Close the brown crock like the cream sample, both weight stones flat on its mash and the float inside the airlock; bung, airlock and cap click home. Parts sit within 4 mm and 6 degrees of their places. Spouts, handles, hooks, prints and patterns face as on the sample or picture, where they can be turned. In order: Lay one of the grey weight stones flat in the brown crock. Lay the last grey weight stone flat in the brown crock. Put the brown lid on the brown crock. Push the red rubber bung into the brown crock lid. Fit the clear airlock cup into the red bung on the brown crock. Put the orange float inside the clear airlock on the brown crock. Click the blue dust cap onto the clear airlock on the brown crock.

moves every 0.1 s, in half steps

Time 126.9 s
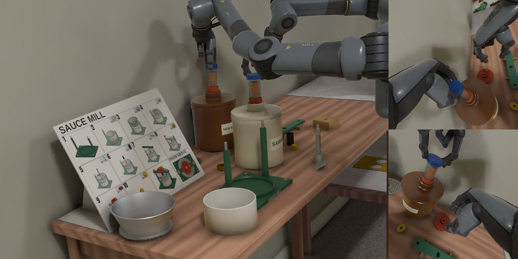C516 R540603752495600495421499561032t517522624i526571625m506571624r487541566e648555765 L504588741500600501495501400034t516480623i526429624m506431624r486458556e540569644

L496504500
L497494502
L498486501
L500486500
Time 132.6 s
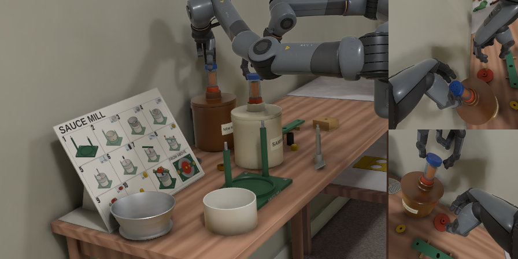C516 R539604752496600495421499561032t517522624i526571625m506571624r487541566e648555765 L503588742500600500495500400048t517486624i527420625m506422625r487460566e540569644

Lt500496500i499506500m500506500
Lt500501500i499506500m500506500
Li499507500m500506500
Li499507500m500506500
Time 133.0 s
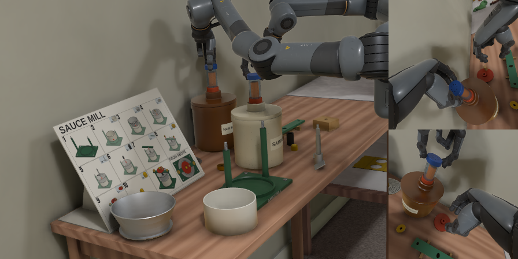C516 R539604752496600495421499561032t517522624i526571625m506571624r487541566e648555765 L503588742500600500495500400040t517486624i526428625m506429625r487460566e540569644

Li499507500m500506500
Li500502499m500506499
Lt501491499i500505498m500503498
Lt502478496i499510497m500508496r500500498
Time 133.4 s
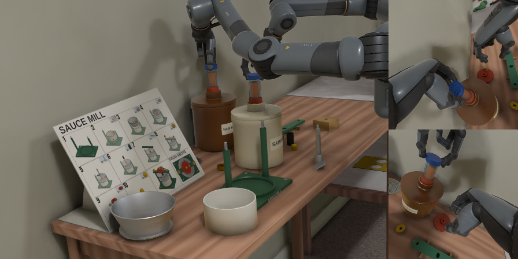C516 R540604752496600495421499561032t517522624i526571625m506571624r487541566e648555765 L503588742500600500495500400037t517487624i525432625m506433625r487460566e540569644

L498498497t503467492i499515495m500513494r500500497
Lt503466491i499517495m500514494
Lt503466491i498519495m500516494r500500497
Lr500500497
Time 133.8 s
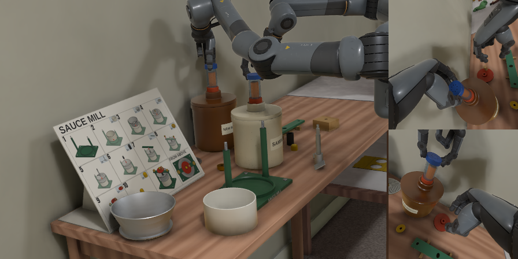C516 R540604752496600495421499561032t517522624i526571625m506571624r487541566e648555765 L503588742500600500495500400034t516483623i525432625m506433624r487460563e540569644

hold
Lm500515494r500500497
Lt503470493i499517495m500513495
L501492497t503476495i499514496m500511496r500499497
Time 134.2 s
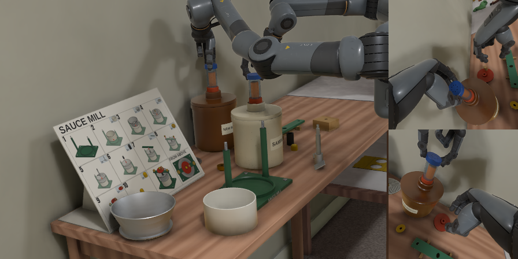C516 R540604752495600495421499561032t517522624i526571625m506571624r487541566e648555765 L503588742500600500495500400034t516484623i525432625m506434624r487460559e540569644

L501486497
L499488498t503474494
Lt503472494i499515495m500512495r500499499
hold
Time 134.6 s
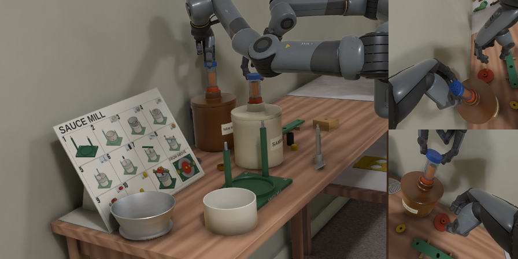C516 R540604752495600495421499561032t517522624i526571625m506571624r487541566e648555765 L503586742500600500496500400034t516484623i525432625m506434625r487459557e540568645

L502500503r500499499
hold
hold
L502498499
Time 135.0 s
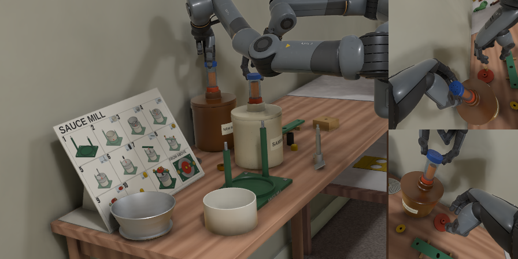C516 R540604752496600495421499561032t517522624i526571625m506571624r487541566e648555765 L503586742500600500495500400034t516484623i525433625m506434624r486458556e541568645

hold
L499500498
L499506498
L500510500t502478496i499511497m500509497
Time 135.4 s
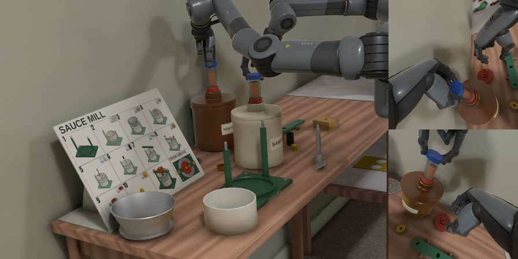C516 R540604752495600495421499561032t517522624i526571625m506571624r487541566e648555765 L503586742500600500495500400034t516484623i525433625m506434624r486458556e541568645

L500510500t501493499i500504499m500503499
L500508500t500501500i500499500m500499500
Lt500501500i500499500m500499500
Lt500501500i500498500m500498500
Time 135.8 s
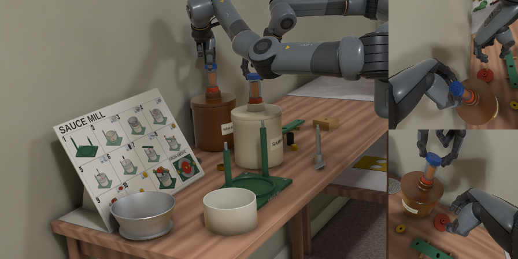C516 R540604752496600495421499561032t517522624i526571625m506571624r487541566e648555765 L503588742500600500495500400039t516487623i526431625m506432625r486458556e540569645

Lt500502500i500498500m500498500
Lt500504500i501493500m500493500r500501502
Lt501506500i501489500m500488500r500501505
L502496499t501502500r500501505
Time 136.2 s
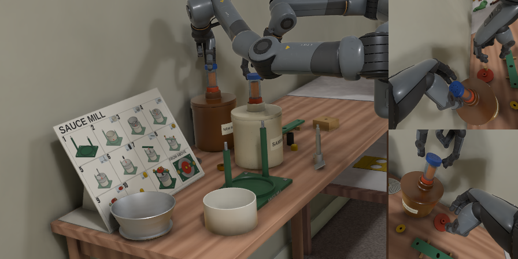C516 R540604752496600495421499561032t517522624i526571625m506571624r487541566e648555765 L503588742500600500495500400052t516491624i526422625m506422625r487459560e540569645

L501480497t501499500r500501506
L499464494t500497500r500501505
L499464479t500497500r500501504
L499476463e478506467
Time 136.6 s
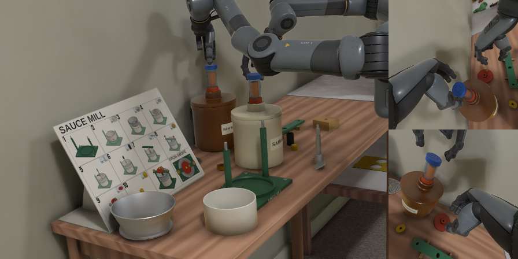C516 R540604752495600495421499561032t517522624i526571625m506571624r487541566e648555765 L503582739500600500495500400053t517488623i527419625m506419625r487460566e540567644

L497500460r500500501e474520457
L497518464
L499528479r500500501
L500524493
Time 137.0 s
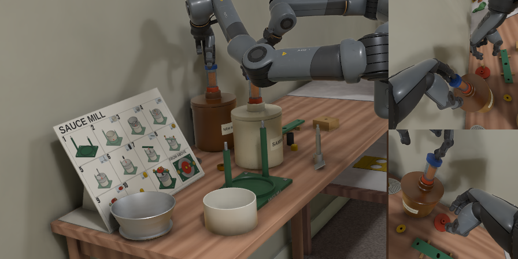C516 R539604752496600495421499561032t517522624i526571625m506571624r487541566e648555765 L503584733500600501496501400052t517488623i527419625m506419625r487460567e535572636

L501524502
R501500502 L501534502
L501542502
L501548502
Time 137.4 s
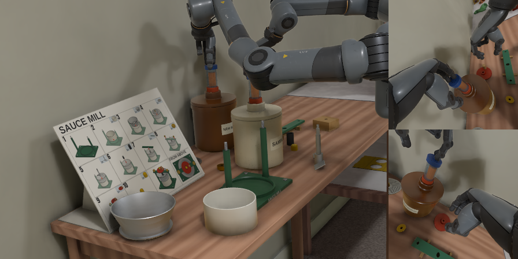C516 R540603752495600496421499561032t517522624i526571625m506571624r487541566e648555765 L503585733499600504496504400052t517488623i527419624m506419624r487460567e535574635

L499548503
L501546502489502497500
hold
L500546504
hold
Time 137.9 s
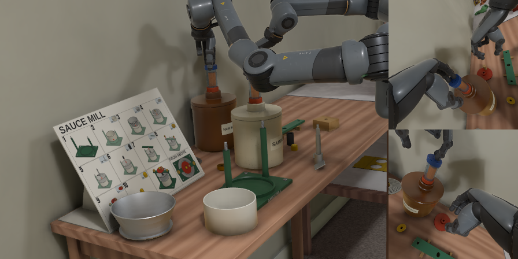C516 R540603752495600496421499561032t517522624i526571625m506571624r487541566e648555765 L503585733499600506496506400052t517488623i527419624m506419624r487460567e535575634

Lm500500502
L502542503
L502528503m500499502
L500510504
L501492506m500499502
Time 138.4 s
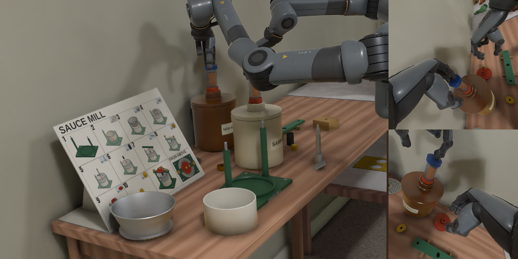C516 R540604752495600495421499561032t517522624i526571625m506571624r487541566e648555765 L503585733500600503496503400052t517488623i527420625m506420624r487460567e535574635

L502474511
L503470524
R501498497 L502482534m500500499
L502508534
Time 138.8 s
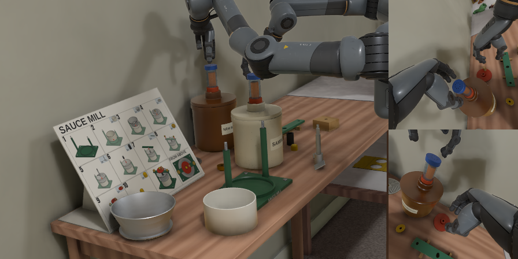C516 R540604752495600495421499561032t517522624i526571625m506571624r487541566e648555765 L503580738500600500495500400053t517488623i527419625m506418626r487460567e538567642

L501528525
L499538514
L498534504
L500520500
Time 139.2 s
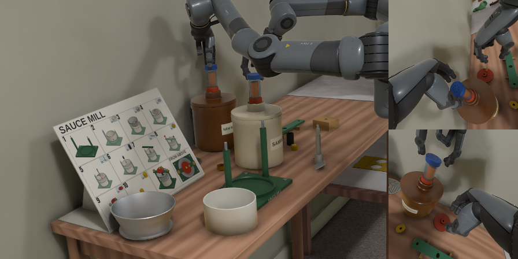C516 R539604752496600495421499561032t517522624i526571625m506571624r487541566e648555765 L503587742500600500495500400053t517488623i527419625m506419625r487460567e540568644

L502506499
hold
hold
hold
R500500500 L500500500t500495500i500505500m500506500
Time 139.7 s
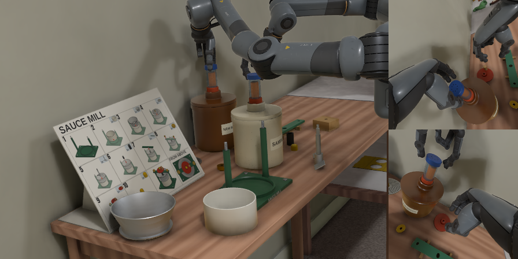C516 R539604752496600495421499561032t517522624i526571625m506571624r487541566e648555765 L503588741500600500495500400053t517488623i527419625m506419625r487460567e540569644

hold
Lt500495500i500505500m500506500
Lt500496500i499506500m500506500
Lt500501500i499506500m500506500
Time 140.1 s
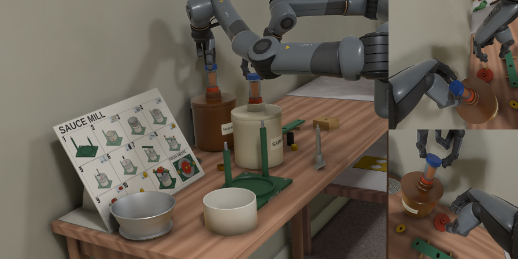C516 R540604752496600495421499561032t517522624i526571625m506571624r487541566e648555765 L503588741500600500495500400041t517484624i526425625m506426625r487460567e540569644

Li499506500m500506500
Lm500506500
Lt500498500m500501499
Lt501485498i499507498m500505497r500500498
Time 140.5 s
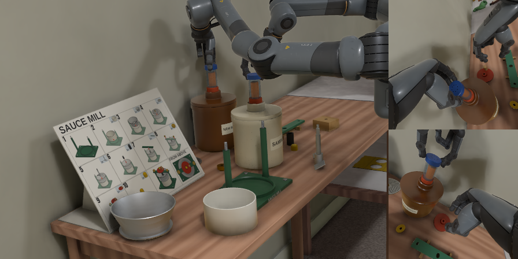C516 R540604752496600495421499561032t517522624i526571625m506571624r487541566e648555765 L503588742500600500495500400038t517485624i526430625m506431625r487460567e540569644

Lt502473494i499512496m500510495r500500497
R499500498 Lt503466491i499517495m500515494r500500497
Lr500500497
Lt504468491i498518495m500515495r500500497
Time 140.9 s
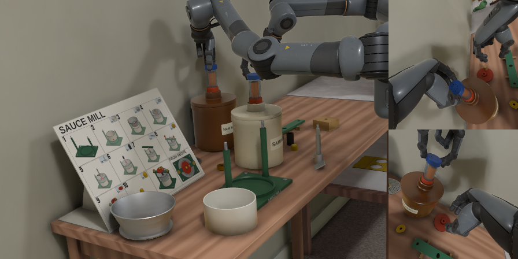C516 R539604752496600495421499561032t517522624i526571625m506571624r487541566e648555765 L503588742500600500495500400034t516482623i526430625m506432624r487460563e540569644

Lr500500497
R503500501 Lr500500497
hold
Lr500499497
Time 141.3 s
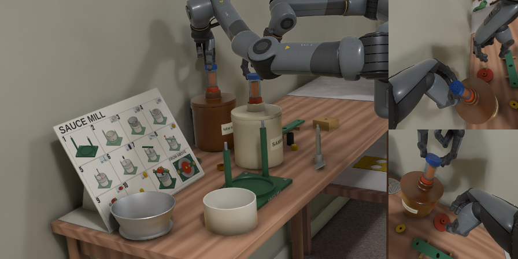C516 R540604752496600495421499561032t517522624i526571625m506571624r487541566e648555765 L503588742500600500495500400034t516482623i526430625m506432624r487460560e540569644

L502494499
L502486499
L502482499r500499499
hold
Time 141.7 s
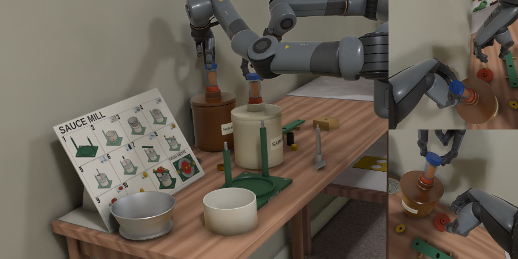C516 R539604753496600495421499561032t517522624i526571625m506571624r487541566e648555765 L503587742500600500495500400034t516482623i526430625m506432624r487459557e540569644

L502490499
hold
L502490499
hold
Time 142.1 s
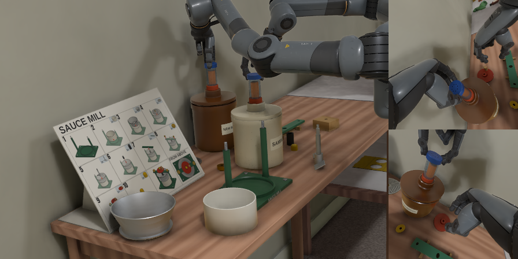C516 R539604753496600495421499561032t517522624i526571625m506571624r487541566e648555765 L503586742500600500495500400034t516482623i526430625m506432624r487458557e540568644

L502492499
hold
hold
hold
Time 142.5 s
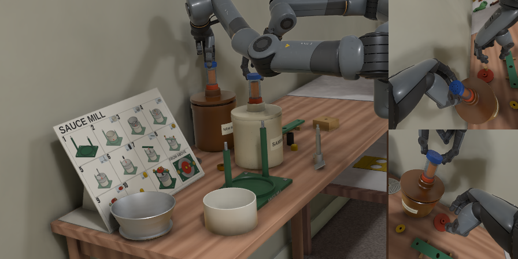C516 R540604753496600495421499561032t517522624i526571625m506571624r487541566e648555765 L503586742500600500495500400034t516482623i526430625m506432624r487458557e540568645

hold
L503494498
hold
Lt505467490r500499499
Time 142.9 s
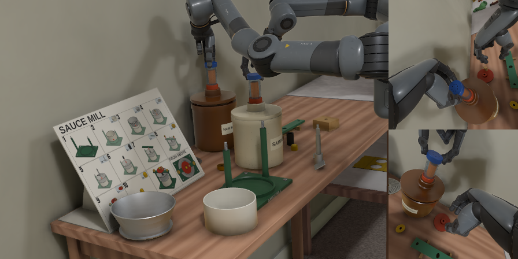C516 R539604753496600495421499561032t517522624i526571625m506571624r487541566e648555765 L503586742500600500495500400034t516482623i526430625m506432624r487458557e540568644

hold
hold
hold
hold
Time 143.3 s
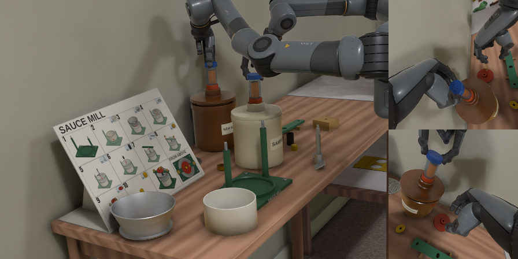C516 R539604753496600495421499561032t517522624i526571625m506571624r487541566e648555765 L503586742500600500495500400034t517481623i526430625m506432624r486457556e540568644

hold
hold
hold
L501504497
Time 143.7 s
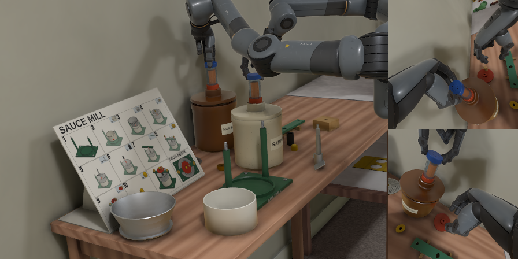C516 R539604752496600495421499561032t517522624i526571625m506571624r487541566e648555765 L503586742500600500495500400034t517481623i526430625m506432624r486457556e540568644

L501510497
L502508499
hold
L503496498
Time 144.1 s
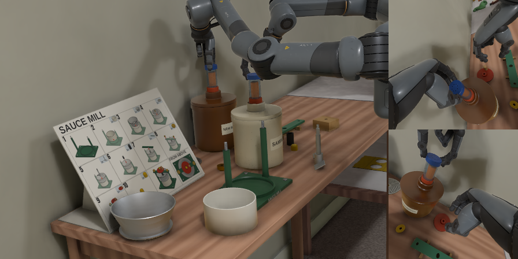C516 R539604752496600495421499561032t517522624i526571625m506571624r487541566e648555765 L503588742500600500495500400034t517481623i526430625m506432624r486457556e540569644

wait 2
L502498499t503475494i499514496m500511496
Lt501491499i500505499m500504499
Lt500501500i500499500m500499500
Lt500501500i500499500m500499500
L501498497t500501500i500498500m500499500
Lt500502500i500498500m500498500
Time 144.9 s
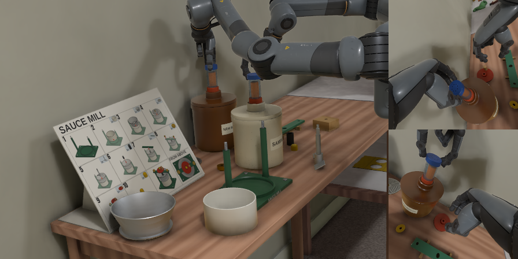C516 R540604752496600495421499561032t517522624i526571625m506571624r487541566e648555765 L503588741500600500495500400039t517484624i526427625m506429625r486457556e540569644

Lt500504500i501494500m500493500r500501502
L500496500t500506500i501492500m500488499r500501505
L500482500t500503500r500503506
L502466496m500496500r500502506
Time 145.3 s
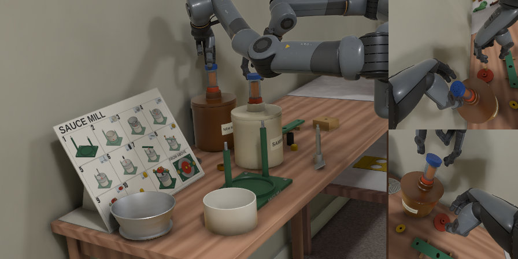C516 R540604752496600495421499561032t517522624i526571625m506571624r487541566e648555765 L503585741500600500495500400053t516489624i527419625m506418624r487460562e540568644

L515456482t500499500r500501505
L527454463r500500504
L543454439e465522437
L554456423
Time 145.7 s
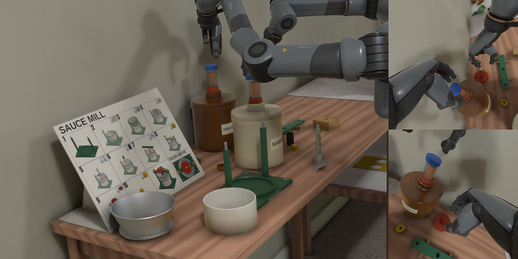C516 R540604753495600495421499561032t517522624i526571625m506571624r487541566e648555765 L510575732500600500495500400052t517488624i527419625m506419625r487460566e536570637

R498498497 L558462418
L553468429
R501500502 L542476449
L527484467
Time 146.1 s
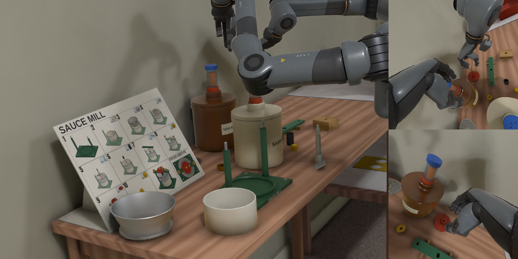C516 R540604752496600495421499561032t517522624i526571625m506571624r487541566e648555765 L520569719499600501496501400052t517488624i527419625m506419625r487460566e531575625

L512492486
hold
L500500500
hold
hold
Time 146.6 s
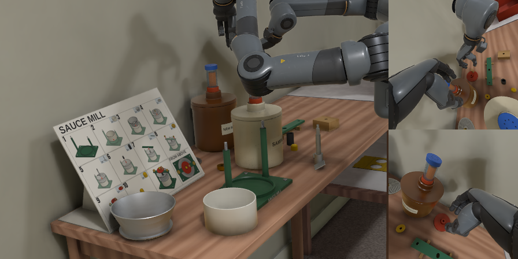C516 R540604752496600495421499561032t517522624i526571625m506571624r487541566e648555765 L521569718500600500495500400052t517488624i527419625m506419625r487460566e531575623

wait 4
L500500500
R499500498 L499500498
hold
hold
hold
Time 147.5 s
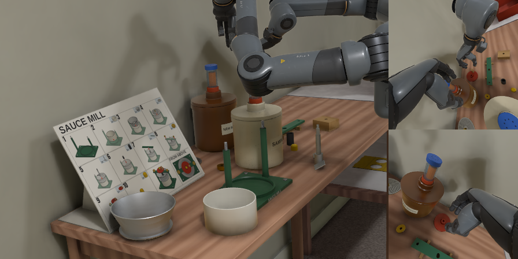C516 R539604752496600495421499561032t517522624i526571625m506571624r487541566e648555765 L521569717500600500495500400052t517488624i527419625m506419625r487460566e531575623

hold
R503498501 L501500502
hold
R500500500
hold
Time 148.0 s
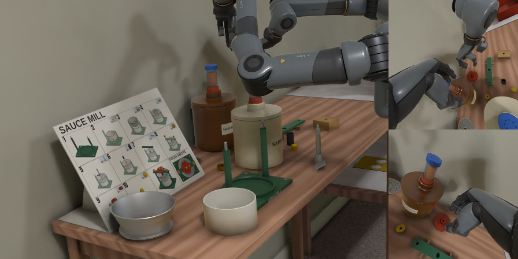C516 R540604752495600495421499561032t517522624i526571625m506571624r487541566e648555765 L521569718500600500495500400052t517488624i527419625m506419625r487460566e531575624

R500500500
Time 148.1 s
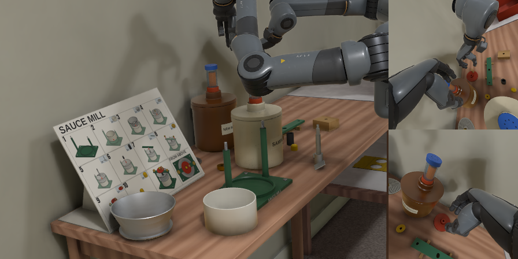C516 R540604752496600495421499561032t517522624i526571625m506571624r487541566e648555765 L521569718500600500495500400052t517488624i527419625m506419625r487460566e531575624

done
